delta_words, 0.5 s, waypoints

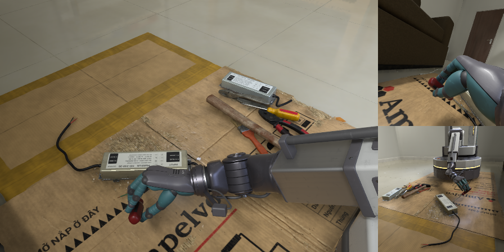R -113 554 338, -66 69 -30, -76 -59 29, 19, tips 11 24 127, 21 60 122, 8 56 123, -13 55 119, -28 57 108. Camera 655, 0 68 73, 100 0 0

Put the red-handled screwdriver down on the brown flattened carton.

R down 2 away 3 close 15t497517497i500500500m497491496r501495498l500500500
